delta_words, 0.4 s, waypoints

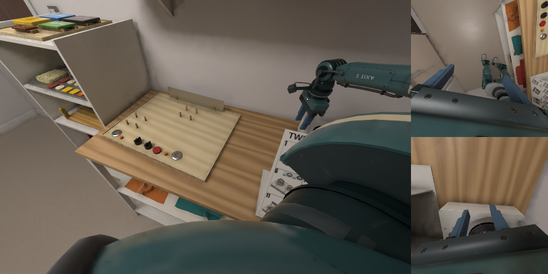R 385 415 489, 0 100 0, 9 0 100, 46. L -413 71 0, 0 100 0, 83 0 56, 110. Base. Head -34 46. Camera 564, 0 72 70, 100 0 0

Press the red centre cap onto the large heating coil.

R left 147 down 2 near 8 ccw 2 B500500500
